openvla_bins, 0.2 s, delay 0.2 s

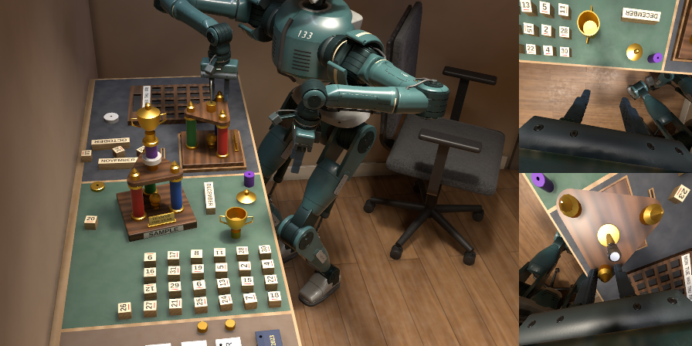R -126 -243 2011, -4 80 60, -100 -7 3, 31. L 95 -31 1701, -18 79 59, 2 -60 80, 54. Base. Camera 1202, 4 -80 -60

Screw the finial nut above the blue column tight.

128 128 128 128 126 126 47 128 128 128 128 128 128 125 128 128 128
